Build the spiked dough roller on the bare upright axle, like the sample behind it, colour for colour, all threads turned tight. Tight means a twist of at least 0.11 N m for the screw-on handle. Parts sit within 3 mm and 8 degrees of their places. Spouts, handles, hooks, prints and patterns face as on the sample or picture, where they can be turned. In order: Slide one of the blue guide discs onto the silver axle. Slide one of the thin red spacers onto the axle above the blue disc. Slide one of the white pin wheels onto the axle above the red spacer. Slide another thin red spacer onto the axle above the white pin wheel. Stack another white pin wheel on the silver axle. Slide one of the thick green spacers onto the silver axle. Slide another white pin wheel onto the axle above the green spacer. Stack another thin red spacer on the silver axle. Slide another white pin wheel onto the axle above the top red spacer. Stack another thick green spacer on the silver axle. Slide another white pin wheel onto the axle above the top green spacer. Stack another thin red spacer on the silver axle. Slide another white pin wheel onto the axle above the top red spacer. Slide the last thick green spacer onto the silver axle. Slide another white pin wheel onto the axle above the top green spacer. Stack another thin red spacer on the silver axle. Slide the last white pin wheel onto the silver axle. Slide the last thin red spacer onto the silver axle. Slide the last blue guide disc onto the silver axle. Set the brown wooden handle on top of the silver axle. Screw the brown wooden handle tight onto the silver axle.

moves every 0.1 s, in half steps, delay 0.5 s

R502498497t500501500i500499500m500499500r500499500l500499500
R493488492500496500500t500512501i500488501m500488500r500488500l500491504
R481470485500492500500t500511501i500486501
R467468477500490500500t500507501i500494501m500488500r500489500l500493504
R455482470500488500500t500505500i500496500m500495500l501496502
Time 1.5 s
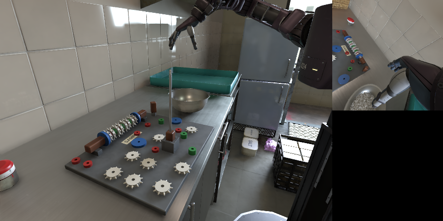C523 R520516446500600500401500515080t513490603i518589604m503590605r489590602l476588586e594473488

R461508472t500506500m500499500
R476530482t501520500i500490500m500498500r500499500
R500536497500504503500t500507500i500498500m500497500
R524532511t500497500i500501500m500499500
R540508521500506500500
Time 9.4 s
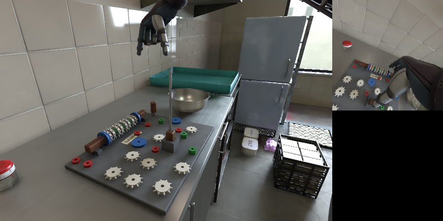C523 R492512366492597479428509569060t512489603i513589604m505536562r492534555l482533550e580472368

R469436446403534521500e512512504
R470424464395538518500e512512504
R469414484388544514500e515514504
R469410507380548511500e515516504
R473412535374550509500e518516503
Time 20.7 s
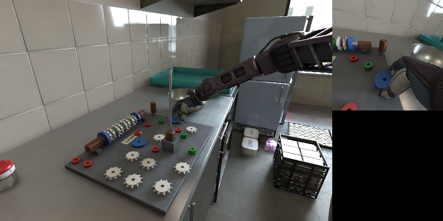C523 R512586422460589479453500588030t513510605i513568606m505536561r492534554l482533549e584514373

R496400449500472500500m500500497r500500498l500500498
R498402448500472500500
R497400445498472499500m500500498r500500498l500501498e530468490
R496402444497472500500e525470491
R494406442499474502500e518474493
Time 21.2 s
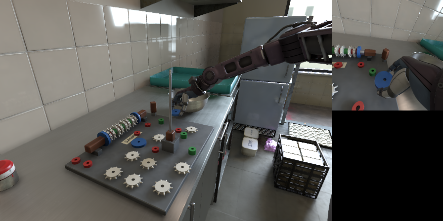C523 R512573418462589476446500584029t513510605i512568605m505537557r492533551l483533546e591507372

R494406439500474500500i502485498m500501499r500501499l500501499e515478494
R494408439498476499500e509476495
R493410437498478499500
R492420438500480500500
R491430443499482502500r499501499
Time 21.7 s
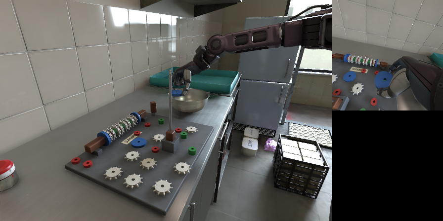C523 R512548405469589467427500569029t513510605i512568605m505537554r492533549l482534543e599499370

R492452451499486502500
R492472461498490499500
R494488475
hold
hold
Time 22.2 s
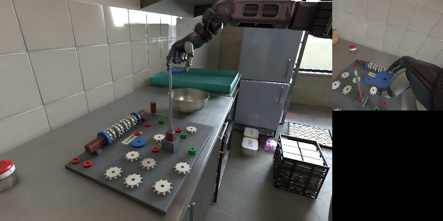C523 R510525390477589462415500553030t513510605i513568605m505538553r492534548l482535543e602493369

hold
R500498497
hold
R496498492
R494500488
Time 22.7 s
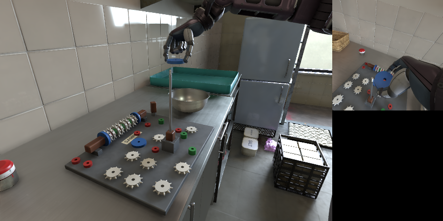C523 R509518382480589459411501546030t513510605i513568605m505538553r491535547l482535543e601491369

R495500486
R495500486
R495500486
R493500487
R493500487
R494502485
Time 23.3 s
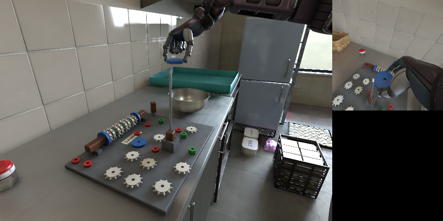C523 R509518381480589459411501546030t513510605i513568605m505538553r491535547l482535543e601491369

R495502486
R495502486t503516498r500501500
R494502488
R493502487
R493502487
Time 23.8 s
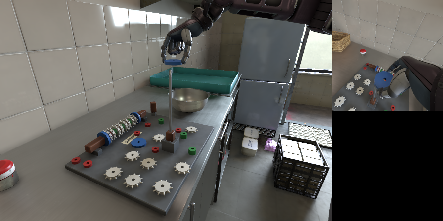C523 R507518378479589459411501546030t513510605i513568605m505538553r491535547l482535543e601491369

R495502486
R497506490t500517498i501485498
R498508493
R498510496
R500510497
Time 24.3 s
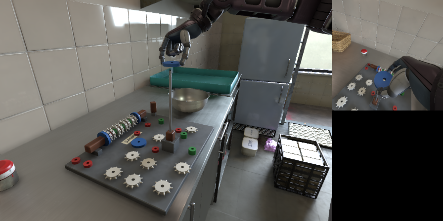C523 R506519376480589459411501546030t514510605i513568605m505538553r491536547l482535543e600491369

R500508497
hold
hold
hold
hold
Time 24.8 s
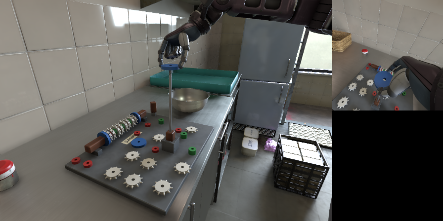C523 R505521374480589459411501546030t514510605i513568605m505538553r491536547l482535543e600491369

hold
R498500499
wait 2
R500502497
R500518497e507498498
R500542497502500501500
R500568497t500516498
R500590497
R501604498
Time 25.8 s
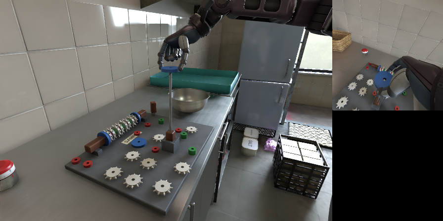C523 R505522374480589459411501546030t514510605i513568605m505538553r491536547l482535543e600492369

R500610497
R500608497
R500600497e481526505
R500586497e481518505
R500570497
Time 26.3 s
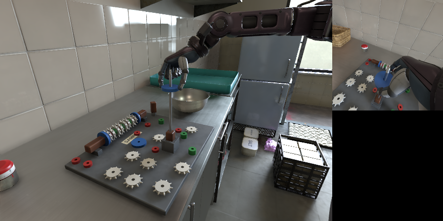C523 R505538374479589460411500546030t513510605i513568605m505538553r491536547l482535543e601495369

R500548497
R500532497
hold
R501504498
R500498497
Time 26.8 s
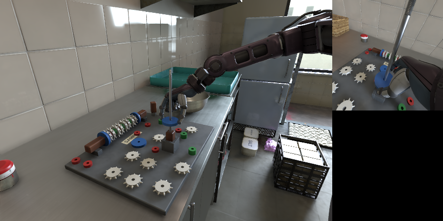C523 R505564374479589460411500546030t513510605i513568605m505538553r491536547l482535543e597502371

R500498497
Rt500512499i501488499
R500496497t500504500i500496500
R500494497t500499500i500501500
R500488497t500497500i500503500
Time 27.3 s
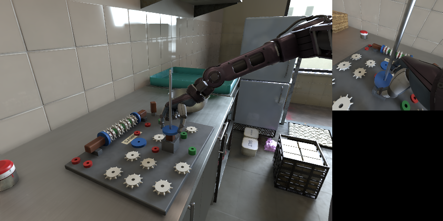C523 R505570374479589460411500546030t513510605i513568605m505538553r491536547l482535543e596505371

R500482500t500495500i500505500
R505468509t500492500i500508500m500499504r500500501l500499503
R510452520501500498500t500494500i500505500m500499506r500498505
R510428523505502496500t500497500m500499506r500499504l500498505
R508406519508502496500m500500505l500499502
R504394511509502495500m500500504r500499503
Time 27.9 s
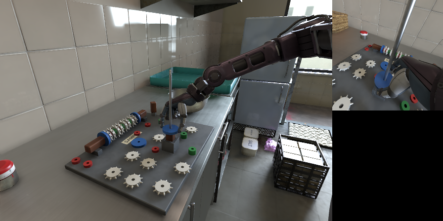C523 R505569374479589460411500546033t513508605i513570605m505538553r491536547l482535543e596505371

R499388504509500495500l501500501
R493390492512500494500r500499503e497458498
R488394480513500493500
R479416466513498493500l500500501
R466442456515496491500r500500501l500500501
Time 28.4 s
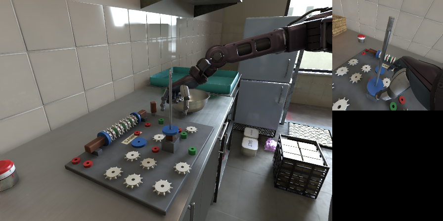C523 R507554379480591463412500547042t513502605i513576606m505536559r491535551l481533547e600500370

R448476452516494492500l500500501
R433504453515494494500l500500502
R417532456513492493500e413476508
R410550463512494494500
R409560470512494494500
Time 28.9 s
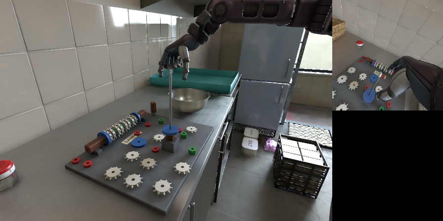C523 R506528377485595473412500547042t513502605i513576606m505536562r491533555l482533548e599491370

R411566474511496496500
R413570478510496497500
R418572479508496499500
R419574480508498499500e405532482
R419574480507498498500e406534475
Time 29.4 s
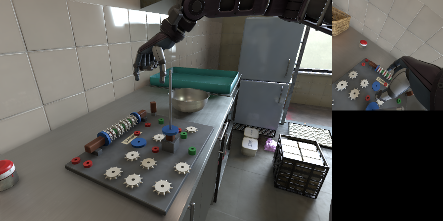C523 R488530367493599484409501542042t513502605i513576606m505536562r491533555l482533550e579484372

R416576481507498498500e406538468
R418578482507500498500
R419576483507500501500
R424576484507500501500
R433572486506500499500
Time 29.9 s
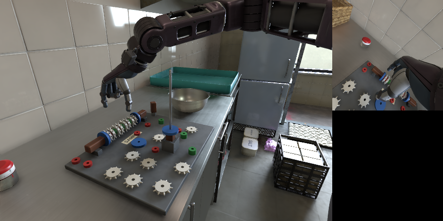C523 R466548362497600492408501539042t513502605i513576606m505536562r491533555l482533550e554489370

R445564490506500499500
R464548495
R478534498
R490518500
hold
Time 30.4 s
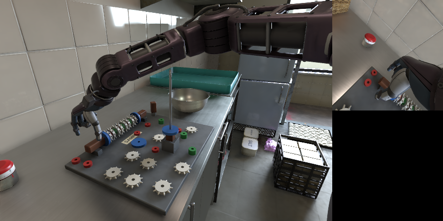C523 R445568358500600498407501538042t513502605i513576606m505536562r491533555l482533550e530502359

hold
hold
hold
R501500498
R503500500
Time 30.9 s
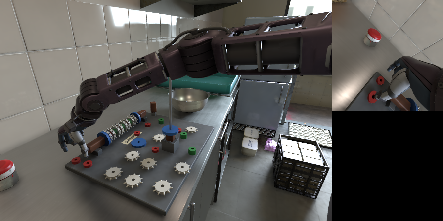C523 R436579356500600500407500538042t513502605i513576606m505536562r491533555l482533550e521512350

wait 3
R496508499t500510500i500489500
R492520501
R492526501t500509500i500490500
R493524502t500508500i500495500
R497520500t500507500i500494500
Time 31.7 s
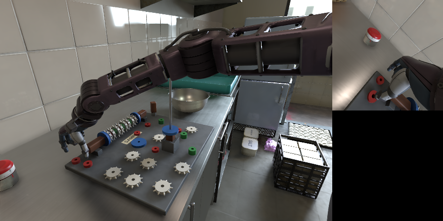C523 R436579357500600500407500538042t513502605i513576606m505536562r491533555l482533550e521512350

R498514499t500500499i500494499
R500508497t500502500i500497500
Rt500503499i500495499
Rt501510498i501491498m500500498r500501498l501500498
Rt502516497i502486497m500500497r500500497
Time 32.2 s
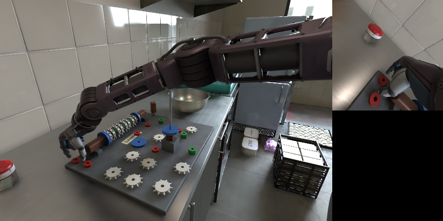C523 R434585358500600500407500538024t513514605i513564606m505536562r491533555l482533550e519516348

Rt500503501i500498501m500500501r500500501l501500500
Rt499498501i499502501r500500502l500500501
Rt500504499i500496499m500500501r500501500l500501500
Rt500511497i501490496m500500497r500500497l500500498
R501498498t501512496i502489496m500500497
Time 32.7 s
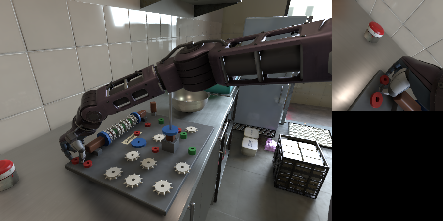C523 R434586358500600500407500538012t513521604i513555604m505536561r491534554l482533549e519518346

R505484496t501514496i502487496m500500497r500500498l501500498
R512468491500502500500m500500497r500500498l501500498e510464520
R529450485500506500500t501513497r500500498
R549444480500510500500m500500497r500500498l500500498
R572456480500512500500r500500498l500500498
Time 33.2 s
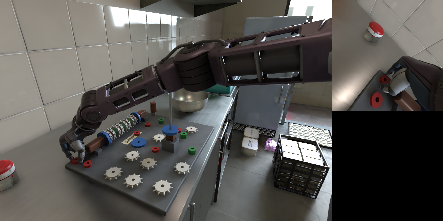C523 R434586358500600500407500538010t513522604i513554604m505536560r492534553l482533548e519518346

R583478481500516500500
R591500484500518500500m500501498r500501498l500501498
R590516489498518499500
R590528489500516497500
R588532487500514497500e552514528
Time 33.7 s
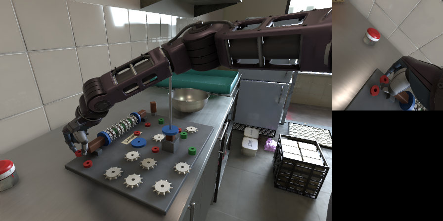C523 R441576355499600500409499542009t513523604i514554604m505536556r492534550l482533545e524508353

R582534485501512498500m500501499r500501499l500501499e544514521
R570530488500510500500
R549528490
R528522494
R511512496501502498500
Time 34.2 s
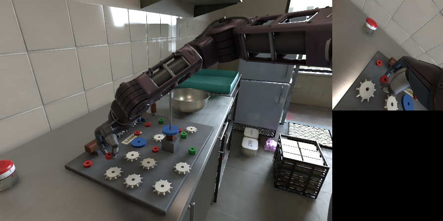C523 R464579352500600500417500555010t513523604i513554604m505537554r492534548l482534543e538506364

hold
R500500497
hold
Rt501510498i501491498r500501500
Rt500503499i500497499
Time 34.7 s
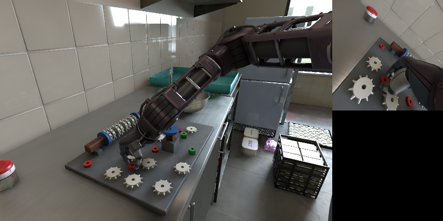C523 R477586350500600500420500560010t513523604i513554604m505538553r492535547l482535543e547510368

Rt500499500i500501500r500499500
Rt500497500i500503500r500499500
Rt500497500i500503500
hold
Rt500498500i500502500m500499502r500500502l500499501
Rt500498500i500502500m500499505r500499505l500499503
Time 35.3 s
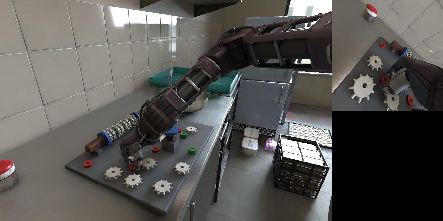C523 R478586350500600500420500561011t513523604i513554605m505538553r492536547l482535542e547511368

R500498497499500502500i500503500l501498504
R501498498491500505500m500500505l500499505
R503498500483500512500m500500505r500500502l500499503
R503498502477500517500
R503498502474500520500r500500502l500500501
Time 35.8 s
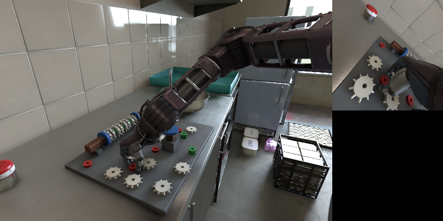C523 R478586350500600500420500561016t513519604i513558605m505538554r492535548l482535543e547511368

R503500502473500522500m500500501l500500501
R504502501473500522500r499500502e547516508
R504502501471500521500l501500502
R504504501472500519500
R502502501483500512500
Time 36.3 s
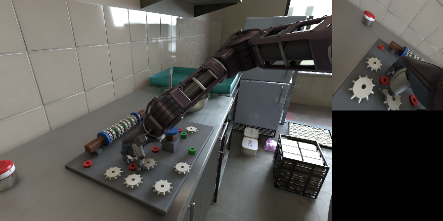C523 R478586350491599487420500560018t513518604i513561605m505537561r492534553l482533548e553512370

hold
hold
hold
hold
Rt500504501i500496501
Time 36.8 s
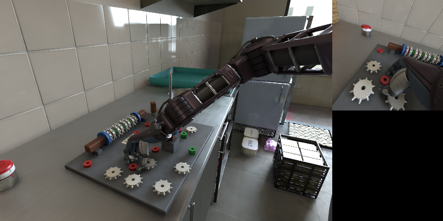C523 R478586350474590464420501561018t513518604i513561605m505537562r491534555l482533550e565517372

Ri500492501
Rt500504500i500496500
Rt500506500i500495500
Rt500503499i500498499
Rt500506498i500493498l500500499
Rt500510497i501489497m500500497r500500497l500500498
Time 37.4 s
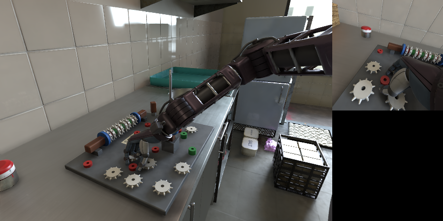C523 R478586350473589464420501560018t513518604i513560605m505537562r491534555l482533550e566518372

Rt500507498i501493498
R500498497t500507499l501500498
R500484497m500500497r500500498l501500498
R501464496r500500498
R501436493
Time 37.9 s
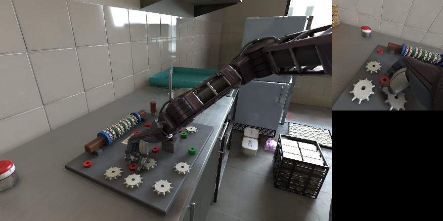C523 R478586350473589464420501560012t513521605i513554605m505537562r491534555l482533550e566517372

R500414490m500500498r500500498l500500498e508438509
R502398491500498500500
R503390492500496500500
R508388499500496500500t501509498i501492498m500500499r500501499l500501499
R513390510500496500500t501510498i501491498m500500498r500501498e531420496
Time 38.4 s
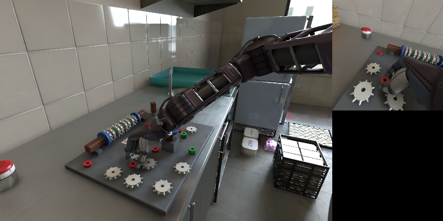C523 R478583350473589464420500561011t513522604i513553605m505537557r491534552l483533547e566515372

R519394525500494500500t501509498i501492498l500501499
R525398537500494500500t500510497i501491497l500501499
R527404546500494500500t500508498i501492498r500501499l500501499
R531408552t500506498i501493498
R534410554500496500500
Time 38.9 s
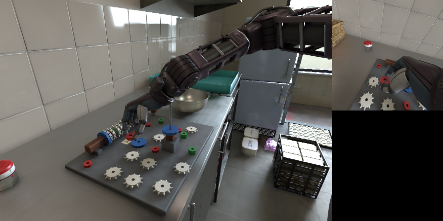C523 R479558349473589463419500559011t513522604i513553605m506537555r492534550l482533545e570498374

R540416556500496500500m500500501
R548434555500494500500t501507499
R558454553500490500500r500500501l501500501
R566478549501488498500e552516492
R565500540501488498500
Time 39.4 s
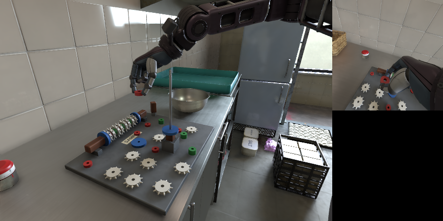C523 R485532360475589462417500556011t513522604i513554605m506537554r492535548l482535544e583483371

R552512525500492500500
R533516513500494500500
R515510504
hold
hold
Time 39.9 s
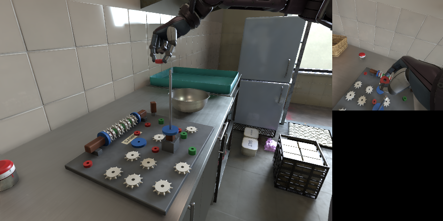C523 R499517374477589461413500550011t513522604i513553605m506537554r492535549l482535544e596485369

hold
hold
hold
hold
R498498496
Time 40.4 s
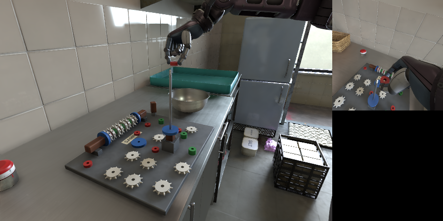C523 R507519378479589460411499546011t513522604i513553605m506537554r492535549l482535544e602489368

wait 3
R498500496
R496500492
R494500488
R494500485
R494500485
R493500487
R493500487
